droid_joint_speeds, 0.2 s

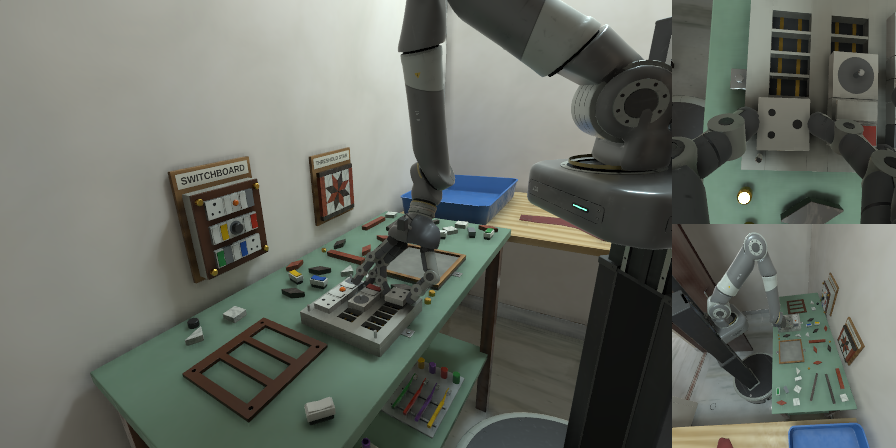R joints 17 45 -18 139 88 52 -109, 418 -84 883, 36 38 -85, 79 -62 5, 39, tips 0 -33 176, 30 96 176, 0 30 177, -30 96 176. Torso joints 870. Base. Camera 532 602 1291, 2 -94 -33, -100 0 -8

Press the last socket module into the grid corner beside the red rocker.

[-0.02, -0.14, -0.04, 0.05, -0.12, -0.03, 0.13, 0.84, 0.000, 0.000, 0.000, 0.000, 0.000, 0.000, 0.000, 0.000, 0.000, 0.000, 0.000, 0.000, 0.000, 0.000, 0.000, 0.00]
